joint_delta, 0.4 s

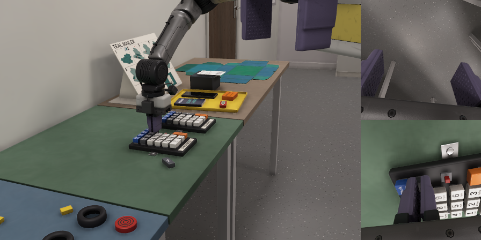R joints 77 81 -119 108 71 -52 -9, 347 -482 804, 1 0 -100, -69 72 -1, 5. L joints 102 51 -85 125 105 -97 76, 403 199 1154, 0 0 -100, 0 -100 0, 94. Torso joints 362. Camera 677 563 1207, -35 -88 -33, -92 38 -4

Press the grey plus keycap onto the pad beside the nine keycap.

R517492511539492460466520 L500501500500500499499500 T501
